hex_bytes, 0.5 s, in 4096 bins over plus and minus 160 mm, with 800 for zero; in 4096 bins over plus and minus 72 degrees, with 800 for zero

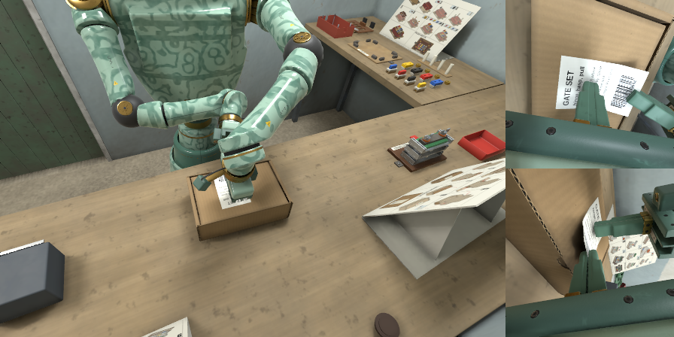R -42 530 470, -2 40 -92, 13 -91 -40, 0. L -21 535 402, -9 96 25, -30 -27 92, 0. Base. Camera 624, 4 74 67, 100 -6 0

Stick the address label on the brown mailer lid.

7EC8297B6800800800E3B8096EF7B7800800800FFF800800800
